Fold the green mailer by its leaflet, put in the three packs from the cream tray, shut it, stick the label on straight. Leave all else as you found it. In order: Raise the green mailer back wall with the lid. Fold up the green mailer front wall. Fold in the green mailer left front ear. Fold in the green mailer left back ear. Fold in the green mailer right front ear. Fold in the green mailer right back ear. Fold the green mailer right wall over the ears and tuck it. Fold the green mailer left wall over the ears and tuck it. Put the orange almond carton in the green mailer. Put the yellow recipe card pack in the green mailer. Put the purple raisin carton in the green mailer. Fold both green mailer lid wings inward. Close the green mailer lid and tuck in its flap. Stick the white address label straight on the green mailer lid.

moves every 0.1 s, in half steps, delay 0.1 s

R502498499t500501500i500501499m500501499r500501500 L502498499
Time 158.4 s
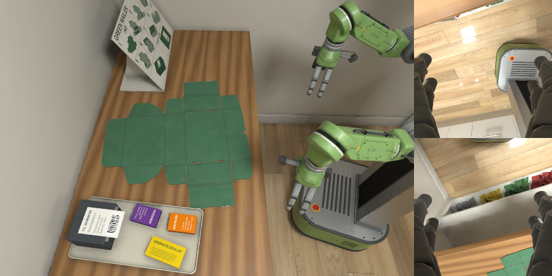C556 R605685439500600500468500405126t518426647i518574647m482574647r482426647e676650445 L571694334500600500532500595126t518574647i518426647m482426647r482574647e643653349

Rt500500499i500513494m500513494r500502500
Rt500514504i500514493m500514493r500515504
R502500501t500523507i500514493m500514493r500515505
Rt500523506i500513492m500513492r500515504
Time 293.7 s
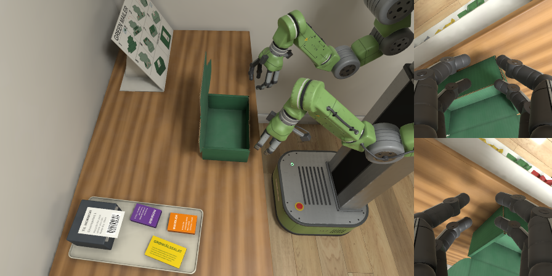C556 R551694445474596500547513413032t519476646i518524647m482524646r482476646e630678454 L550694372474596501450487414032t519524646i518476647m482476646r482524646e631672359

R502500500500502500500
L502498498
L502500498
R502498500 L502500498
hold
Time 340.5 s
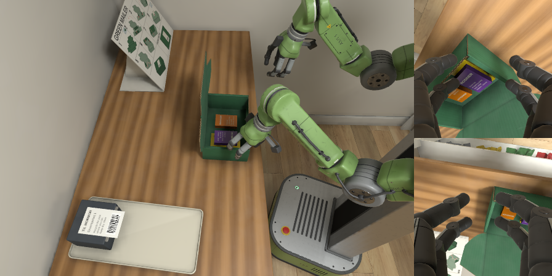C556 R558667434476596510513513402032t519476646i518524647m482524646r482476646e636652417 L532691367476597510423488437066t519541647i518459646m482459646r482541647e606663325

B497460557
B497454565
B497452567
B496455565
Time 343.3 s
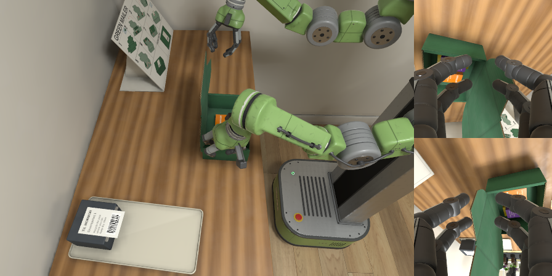C556 R510660452475594475594516469032t519476646i518524647m482524646r482476646e593636452 L506664352479594528403482484021t519519645i518483644m482482644r482517644e588641339

Re494486502 L455464485502530506500t500505502i500493502m500494502r500507502
R504496500 L479480491500516504500i500496501m500496501
hold
L504498502500500502500
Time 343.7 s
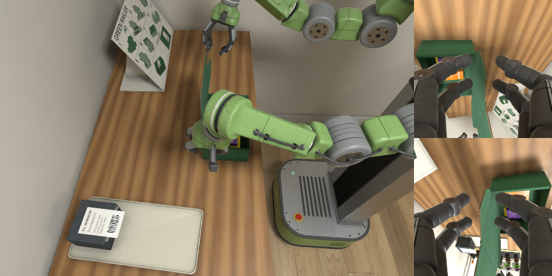C556 R509659452474593475594518472032t519476646i518524647m482524646r482476646e593635452 L499659350481593531402480499031t519524646i518477646m482477646r482523646e581635337

hold
hold
hold
R502500498 L500500500
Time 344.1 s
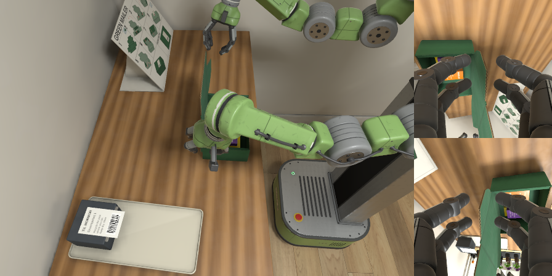C556 R509660452474593475594518472032t519476646i518524647m482524646r482476646e593635452 L499660350480593532402480498031t519524647i518477646m482476646r482524646e581635337

L502500502
hold
R502498500
hold
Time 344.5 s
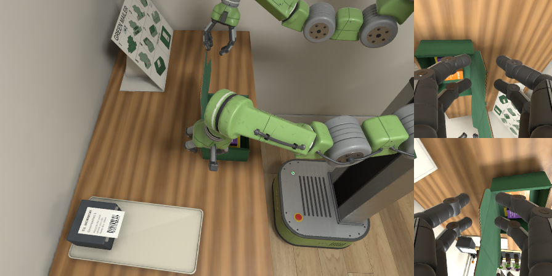C556 R509660452474593475594518472032t519476646i518524647m482524646r482476646e593635452 L499660350480593532402480498031t519524647i518477646m482476646r482524646e581635337

hold
R499506492 L501506508
R495512482 L499512518
R490522471 L498522532
R488528463500498500500 L499526540
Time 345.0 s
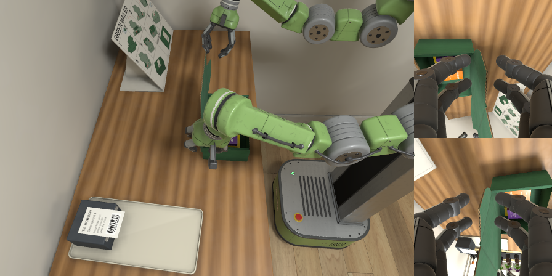C556 R507662449474593475594518472032t519476646i518524647m482524646r482476646e592636451 L498662354480593531402480498031t519524647i518477646m482476646r482524646e581637338

R485532461 L499532544
R486530463 L497530542
R490524469 L498524536
R494516476500500500500 L500516526500498500500
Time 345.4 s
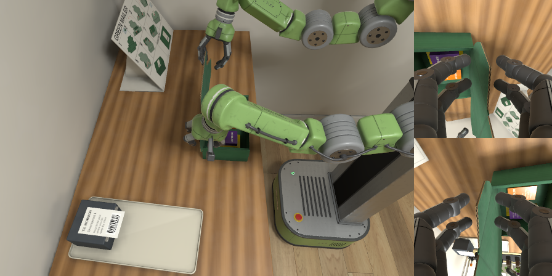C556 R504669441475593475595518473032t519476646i518524647m482524646r482476646e591639447 L497669363480593531402480498031t519524647i518477646m482476646r482524646e581640342

R497508488
R502502496 L502500504
hold
hold
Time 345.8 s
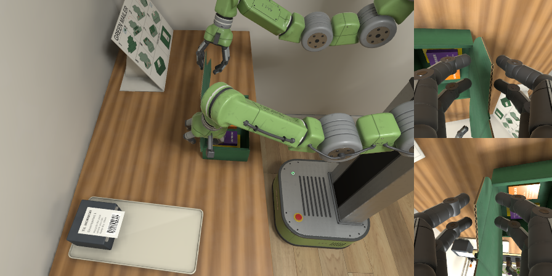C556 R504670440475594475595518473032t519476646i518524647m482524646r482476646e591640447 L497670364480593531402480497031t519524647i518477646m482476646r482524646e582641343

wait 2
L504498498
L504496498
R504496502
hold
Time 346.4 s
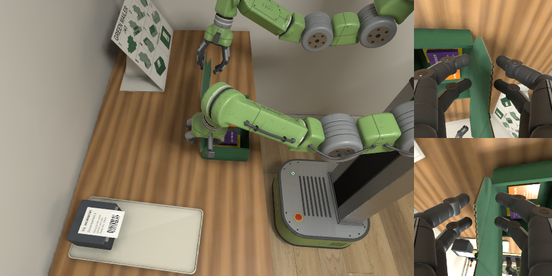C556 R504670440475594475595518473032t519476646i518524647m482524646r482476646e591640447 L497670364480593531402480497031t519524647i518477646m482476646r482524646e582641343

R502498500
hold
Rt500504500i500495500m500496500r500505500 Lt500495500i500505500m500505500r500496500
hold
Rt500504500i500495500m500496500r500505500 Lt500495500m500505500r500496500
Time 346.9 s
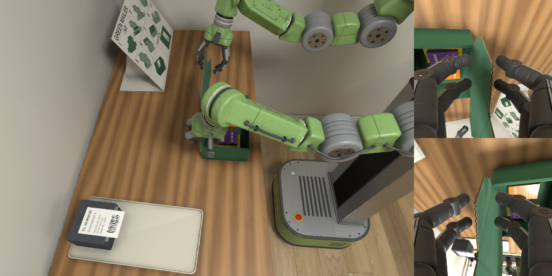C556 R504670440475594475595518473028t519478646i518522647m482522646r482478647e591640447 L497670364480593531402480497027t519522647i518478647m482478647r482522646e582641343

Rt500504500i500495500m500496500r500505500 Lt500495500i500505500m500505500r500496500
Rt500504500i500495500m500496500r500505500 Lt500495500i500505500m500505500r500496500
Rt500504500i500495500m500496500r500505500 Lt500495500i500505500m500505500r500496500
Rt500504500i500495500m500496500r500505500 Lt500495500i500505500m500505500r500496500
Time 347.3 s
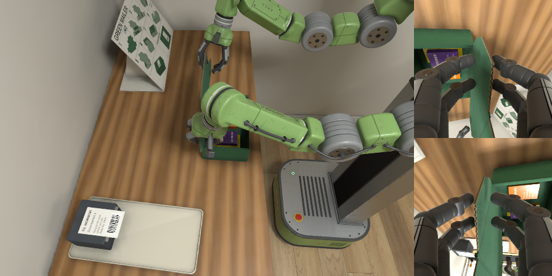C556 R504670440475593475595518473017t519483646i518516647m482518646r482484647e591640447 L497670364480593531402480497015t519515647i518484647m482484647r482518646e582641343

Rt500504500i500495500m500496500r500505500 Lt500495500i500505500m500505500r500496500
Rt500504500i500495500m500496500r500505500 Lt500495500i500505500m500505500r500496500
Rt500504500i500495500m500495500r500505500 Lt500495500i500505500m500505500r500496500
Rt500504500i500495500m500495500r500505500 Lt500495500i500505500m500505500r500496500
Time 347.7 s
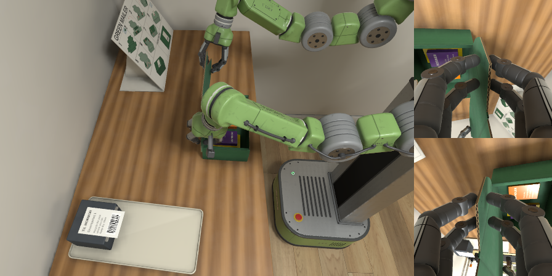C556 R504670440475594475595518473007t519488646i518511647m482513646r482489647e591640447 L497670364480593531402480497004t519510647i518490647m482490647r482513646e582641343

Rt500504500i500495500m500495500r500505500 Lt500501500i500505500m500505500r500496500
Rt500504500i500495500m500495500r500501500 Li500501500m500501500r500496501
Rt500499500i500499499m500495500 Li500500499m500500499r500496500
Rt500504498i500492496m500494497r500508496 Lt500498499i500502499m500502499r500499500
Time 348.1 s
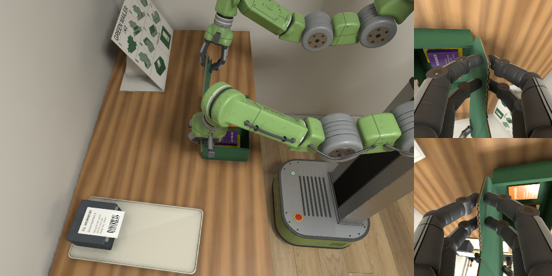C556 R504670440475593475595518473001t519491647i518508648m482508647r482491647e591640447 L498670364480593531402480497002t519510647i518492647m482492647r482510647e582641343

Rt500513493i500479489m500482490r500522489 Lt500489495i500515493m500515493r500487493
Rt500522488i500469481m500472482r500533480 Lt500480490i500527485m500528485r500475485
Rt500524486i500467478m500469479r500535477 Lt500475486i500534477m500535477r500467478
Li500533478r500468479
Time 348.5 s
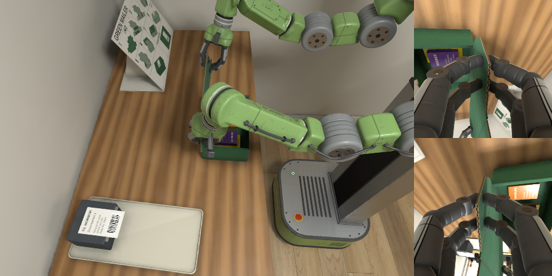C556 R504670440475594475595518473000t519492646i518505646m482506646r482493646e591640447 L497670364480593531402480497000t519508646i518495646m482494646r482508646e582641343

Lm500532478
Li500532479m500532479
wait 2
R506498500498506500500 L506498500500494500500
R510498497498514500500 L508498501502486500500
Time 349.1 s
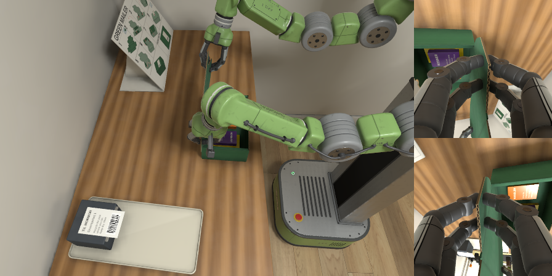C556 R504670440475594475594517472000t519492646i518505646m482506645r482494646e591640447 L498670364480593531402480497000t519508646i518495646m482495646r482508646e582641343

R514498495498524500500 L514498503502476498500
R518498493498532498500 L516498503502468496500
R518498493496534498500 L518498503504466496500
R518500493496534498500 L518500505504464496500
